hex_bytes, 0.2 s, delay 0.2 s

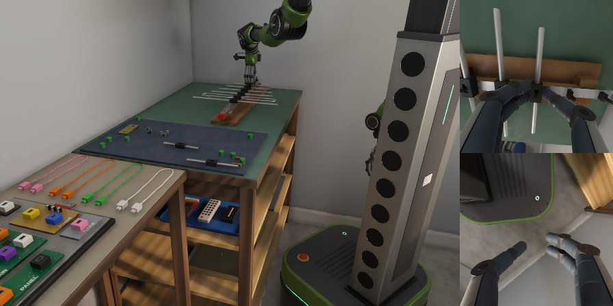R 621 706 1296, -7 99 10, -58 -12 80, 30, tips 0 -24 146, 12 23 147, -12 23 147. L 99 394 1624, -1 100 -2, 32 2 95, 15, tips 0 17 145, 12 -16 147, -12 -16 147. Base. Camera 1260, 0 42 91, 100 0 0

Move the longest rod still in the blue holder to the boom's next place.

800800800800800800C32800800800800800800800800800800800800800800800D09800800800800800800800800800800800800
